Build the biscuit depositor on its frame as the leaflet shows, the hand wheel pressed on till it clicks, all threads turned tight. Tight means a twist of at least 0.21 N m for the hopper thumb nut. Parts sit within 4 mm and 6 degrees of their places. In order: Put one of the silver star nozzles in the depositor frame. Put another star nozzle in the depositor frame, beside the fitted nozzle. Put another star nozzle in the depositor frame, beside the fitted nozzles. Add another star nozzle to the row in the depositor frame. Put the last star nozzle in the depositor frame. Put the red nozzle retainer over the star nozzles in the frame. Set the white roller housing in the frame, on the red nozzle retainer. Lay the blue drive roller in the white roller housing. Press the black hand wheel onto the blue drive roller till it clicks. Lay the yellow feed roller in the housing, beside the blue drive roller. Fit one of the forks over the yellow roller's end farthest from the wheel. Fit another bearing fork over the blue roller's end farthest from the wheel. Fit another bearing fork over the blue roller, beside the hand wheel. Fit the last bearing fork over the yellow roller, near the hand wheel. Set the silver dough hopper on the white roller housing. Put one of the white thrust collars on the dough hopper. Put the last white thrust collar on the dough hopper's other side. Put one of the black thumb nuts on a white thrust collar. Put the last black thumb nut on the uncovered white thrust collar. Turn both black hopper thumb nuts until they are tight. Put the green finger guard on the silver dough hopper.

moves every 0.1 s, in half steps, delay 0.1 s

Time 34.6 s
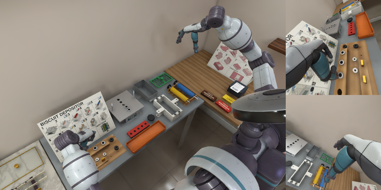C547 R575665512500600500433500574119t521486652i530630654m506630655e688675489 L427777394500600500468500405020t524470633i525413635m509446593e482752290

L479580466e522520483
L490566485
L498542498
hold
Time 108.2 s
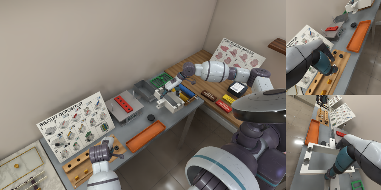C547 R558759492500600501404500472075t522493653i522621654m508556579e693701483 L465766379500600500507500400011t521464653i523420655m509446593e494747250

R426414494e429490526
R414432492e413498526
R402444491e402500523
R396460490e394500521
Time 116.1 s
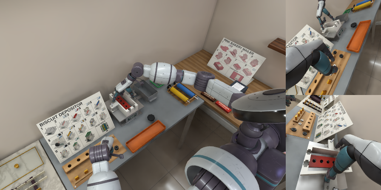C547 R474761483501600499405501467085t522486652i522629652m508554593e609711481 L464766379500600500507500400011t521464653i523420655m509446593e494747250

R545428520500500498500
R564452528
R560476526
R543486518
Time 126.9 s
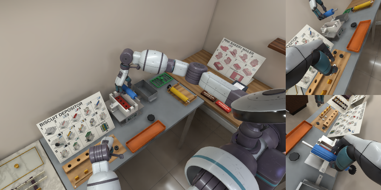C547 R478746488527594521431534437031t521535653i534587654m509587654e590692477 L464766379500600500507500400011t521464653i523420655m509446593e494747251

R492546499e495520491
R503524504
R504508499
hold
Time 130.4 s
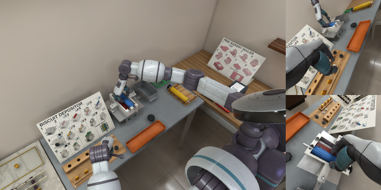C547 R476764487526594523430535438034t521534652i534589654m509589654e587701474 L465766379500600500507500400011t521464653i523420655m509446593e494747250

Rt500487501i500511501m500513501
Rt500488501i500511501m500517501
Rt500489500i500511500m500522500
Rt500492500i500507500m500522500
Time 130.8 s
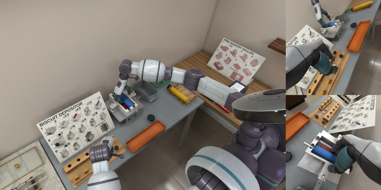C547 R477764488525594523430534438061t521518653i534602655m509597654e588701474 L465766379500600500507500400011t521464653i523420655m509446593e494747251

Ri500502500m500522500
Rm500521499
Ri500498500m500520499
R488498489i500498500m499520499
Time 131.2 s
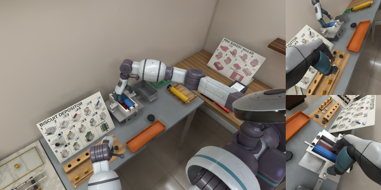C547 R478764489525594523429534438073t521512653i534606655m509604654e589701474 L465766379500600500507500400011t521464653i523420655m509446593e494747251

R490478487m499520499
R494456485m499520498
R517442477496502503500m500517498e534480526
R549442473495506507500m501500500e574490542
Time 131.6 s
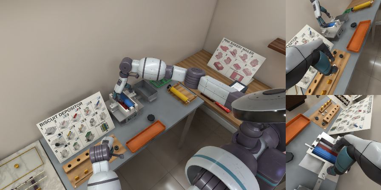C547 R477758486525594523430534438081t521512653i534605655m508622653e589699475 L464766379500600500507500400011t521464653i523420655m509446593e494747250

R581466473491510511500m501486502e610514550
R597494469488510514500m500484502e627534545
R603518468486512514500m500488501e634546536
R596520465486512516500m500493500e635542526
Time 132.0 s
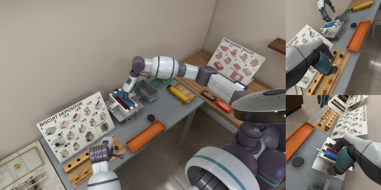C547 R497753479516598515422522442074t521512653i534605655m509608655e617704486 L465766379500600500507500400011t521464653i523420655m509446593e494747250

R594518463488512516500
R596522461488510514500
R596530463486510514500
R592538467488510514500
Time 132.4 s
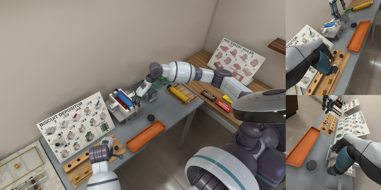C547 R513757472507599507416510446072t521512653i534605655m509605655e638710488 L464766379500600500507500400011t521464653i523420655m509446593e494747250

R575560474489508510500
R552580481491506507500
R525592489e538532485
R509590495
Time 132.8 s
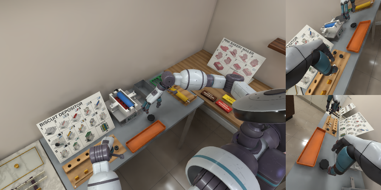C547 R528773466500600500413500451072t521512653i534605655m509605655e661719485 L465766379500600500507500400011t521464653i523420655m509446593e494747250

R500572500
R500550500
R500522500
hold
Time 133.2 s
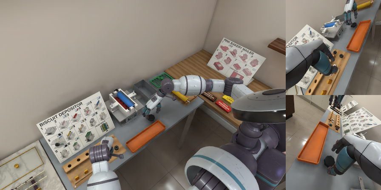C547 R527784466500600500413500451072t521512653i534605655m509605655e661723483 L464766379500600500507500400011t521464653i523420655m509446593e494747250

hold
hold
hold
hold
R499520504
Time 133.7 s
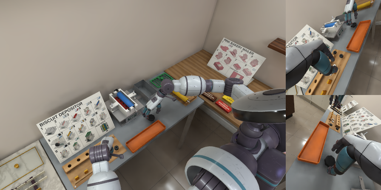C547 R528784466500600500413500451072t521512653i534605655m509605655e661723483 L464766379500600500507500400011t521464653i523420655m509446593e494747250

R497540506500500502500
R499546504
R498536502
R500522500
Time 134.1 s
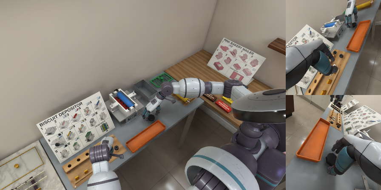C547 R527793467499600500413499451072t521512653i534605655m509605655e661727481 L464766379500600500507500400011t521464653i523420655m509446593e494747250

hold
hold
hold
hold
Rt500503500i500498500m500496500
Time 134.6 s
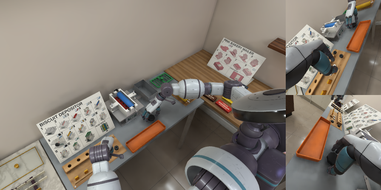C547 R527794467499600500413499451072t521512653i534605655m509605655e661727481 L464766379500600500507500400011t521464653i523420655m509446593e494747250

Rt500504500i500496500m500495500
Rt500504500m500495500
Rt500504500i500496500m500495500
Rt500504500i500495500m500494500
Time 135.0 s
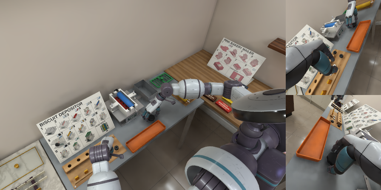C547 R527794467499600500413499451064t521516653i534601655m509599655e661727481 L464766379500600500507500400011t521464653i523420655m509446593e494747250

Rt500504500i500495500m500494500
Rt500504500i500495500m500494500
Rt500504500i500494500m500494500
Rt500499500i500494500m500499500
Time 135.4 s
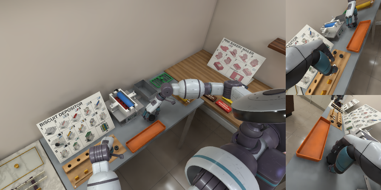C547 R527794467499600500413499451054t521520653i534595655m509593655e661727481 L464766379500600500507500400011t521464653i523420655m509446593e494747250

Ri500493499m500500499
Rt501508499i499496499m500495498
Rt502526495i499490497m500487496
Rt504541490i498483496m499482494
